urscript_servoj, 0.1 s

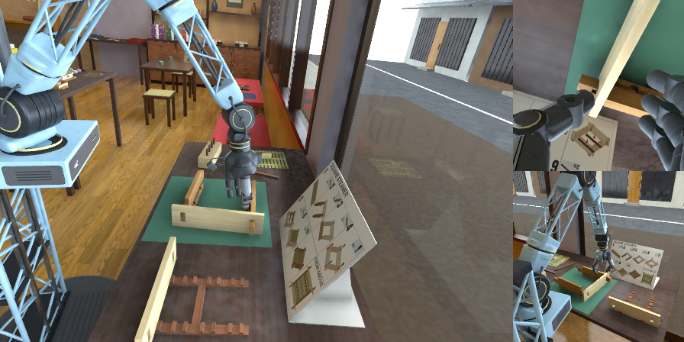R joints 23 33 14 116 -20 26 -87, 661 -125 139, 12 -4 -99, -6 100 -5, 55, tips 0 -17 176, 30 62 178, 0 62 178, -30 64 178. Torso joints 544. Camera 479 -937 663, 23 86 -45, 97 -21 9
servoj([0.3996, 0.5741, 0.2480, 2.0306, -0.3503, 0.4514, -1.5269])
rq_move(163)
set_thumb([0.000, -0.017, 0.176])
set_index([0.030, 0.062, 0.178])
set_middle([0.000, 0.062, 0.178])
set_ring([-0.030, 0.064, 0.178])
set_torso([0.544])

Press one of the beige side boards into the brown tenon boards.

servoj([0.3945, 0.5726, 0.2437, 2.0355, -0.3459, 0.4520, -1.5150])
set_thumb([0.000, -0.026, 0.176])
set_index([0.030, 0.051, 0.178])
set_middle([0.000, 0.051, 0.178])
set_ring([-0.030, 0.052, 0.178])
